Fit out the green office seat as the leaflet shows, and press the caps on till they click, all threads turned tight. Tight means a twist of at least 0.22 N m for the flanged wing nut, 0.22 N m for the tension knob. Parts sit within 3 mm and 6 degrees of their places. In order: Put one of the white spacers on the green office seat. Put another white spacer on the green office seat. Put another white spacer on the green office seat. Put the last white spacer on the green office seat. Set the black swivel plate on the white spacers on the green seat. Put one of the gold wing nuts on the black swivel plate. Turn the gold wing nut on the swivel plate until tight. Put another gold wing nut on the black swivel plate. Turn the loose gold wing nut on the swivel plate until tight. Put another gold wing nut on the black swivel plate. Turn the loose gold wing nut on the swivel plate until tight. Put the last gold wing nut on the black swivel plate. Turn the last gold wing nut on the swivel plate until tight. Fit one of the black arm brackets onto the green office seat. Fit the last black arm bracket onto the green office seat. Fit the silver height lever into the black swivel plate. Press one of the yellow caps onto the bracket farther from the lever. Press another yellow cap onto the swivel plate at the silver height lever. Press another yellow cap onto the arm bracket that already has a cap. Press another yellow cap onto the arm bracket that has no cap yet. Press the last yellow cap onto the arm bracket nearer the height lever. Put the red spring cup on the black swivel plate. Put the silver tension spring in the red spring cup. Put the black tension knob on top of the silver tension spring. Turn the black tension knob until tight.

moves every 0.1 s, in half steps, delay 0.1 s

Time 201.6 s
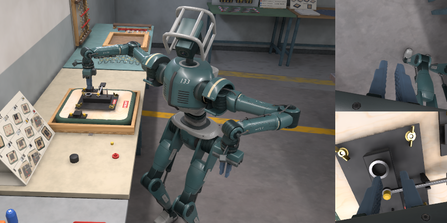C530 R393715687499600500500500600030e455665730 L567712497500600500422500563014e633662534

R558504384
R560502385
R560502385
R560502385
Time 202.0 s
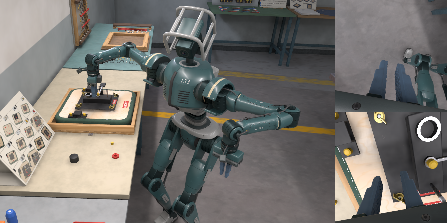C530 R405715662499600500500500600030e447665726 L567712497500600500422500563014e633662534

R560502385
R558500387
R558500387
R557508389
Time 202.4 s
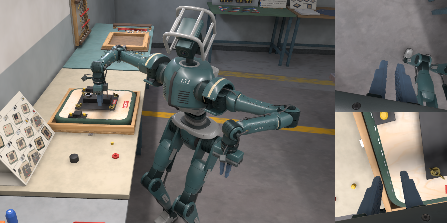C530 R418715638499600500500500600030e431667712 L567712497500600500422500563014e633662534

R556520390e436510390
R552540399
R545566412
R535592434498498499500
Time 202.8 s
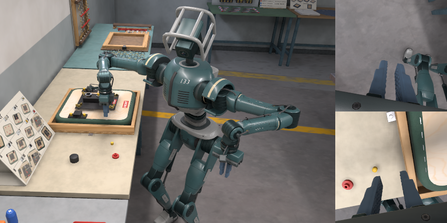C530 R430719615499600500500500600030e418670689 L567712497500600500422500563014e633663534

R522610455
R515612472
R510600483
R505570489
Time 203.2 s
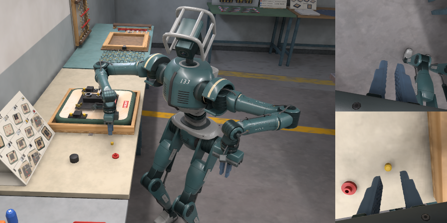C530 R436741604500600500499500600030e415680676 L567712497500600500422500563014e633663534

R502532497
hold
R499500502
hold
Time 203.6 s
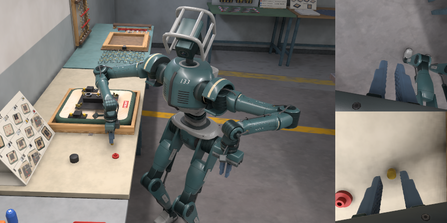C530 R437750602500600500499500600030e415684674 L567712497500600500422500563014e633663534

R499510502
R499530502
R499534502501500498470
R500518500
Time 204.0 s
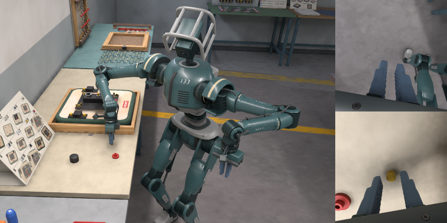C530 R437753602500600500499500600030e415685674 L567712497500600500422500563014e633663534

hold
hold
hold
hold
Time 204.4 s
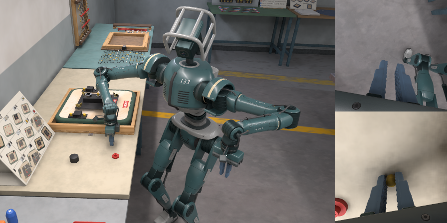C530 R437755602501600500499500600015e416686673 L567712497500600500422500563014e633663534

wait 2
R497472505
R494440513e497468518
R492408521e497454528
R493386524e500452532
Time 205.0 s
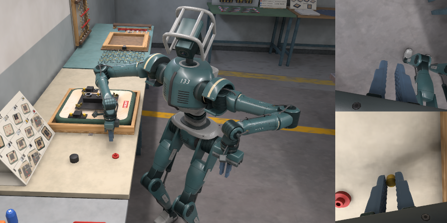C530 R436747604501600500499500600015e415683675 L567712497500600500422500563014e633663534

R491378526e501452533
R489376529
R486378537
R482384549
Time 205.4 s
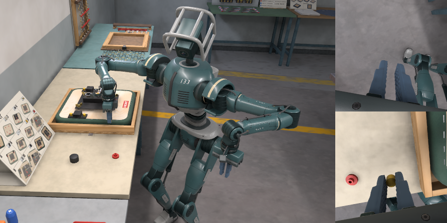C530 R434717611500600500499500600015e416670685 L567712497500600500422500563014e633663534

R476402571
R468422593
R461452610
R459476620500502500500
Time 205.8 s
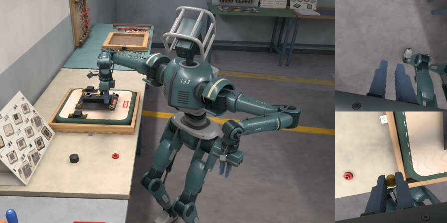C530 R428701627500600499499501600015e421666697 L567712497500600500422500563014e633663534

R457490622
R457496622
R457500622
R459502623e587506564
